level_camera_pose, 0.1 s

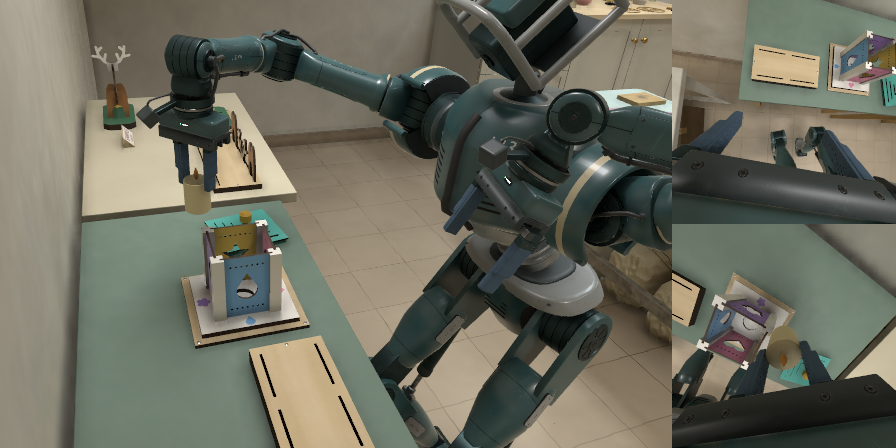R -213 452 900, -1 100 0, -90 -1 44, 43. L 197 401 630, -43 90 -1, -21 -9 97, 110. Base. Camera 671, 3 50 86, 100 -6 0
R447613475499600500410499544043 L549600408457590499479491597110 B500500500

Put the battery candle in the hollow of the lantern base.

R458613467499600499410499544033
